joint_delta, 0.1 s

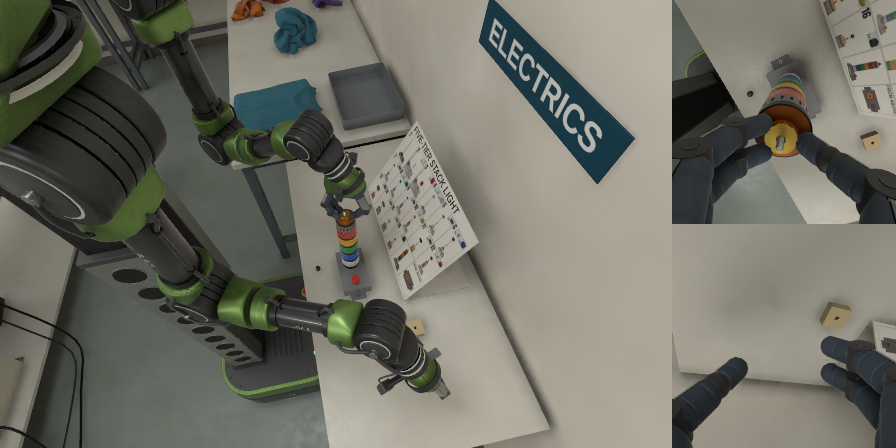R joints 26 -12 113 -14 -62 -128, 444 -383 171, 30 17 -94, -36 93 5, 56, tips 0 -37 145, 12 37 147, -12 36 147. L joints -46 -4 126 -9 -87 -167, 350 -41 280, -5 3 -100, 86 -51 -6, 18, tips 0 18 144, 12 -18 148, -12 -16 145. Torso joints 740. Base. Camera 301 -519 947, 3 56 -83, 98 -19 -9

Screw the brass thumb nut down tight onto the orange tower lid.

R501500500500500499501t500501500i500500500m500500500 L469515485379450680504t500503500i500498499m500497500 B500500500
